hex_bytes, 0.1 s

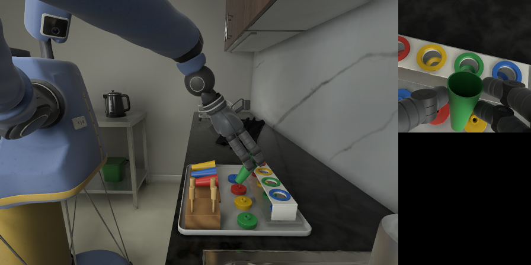R 146 227 549, 55 83 7, 16 -3 -99, 31, tips 0 -29 176, 15 28 178, -15 21 178. Base. Camera 1219, 0 26 97, 100 -1 0

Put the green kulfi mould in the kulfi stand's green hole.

85880B80F7F18DA7DFE55800800800800800800800800800800800800
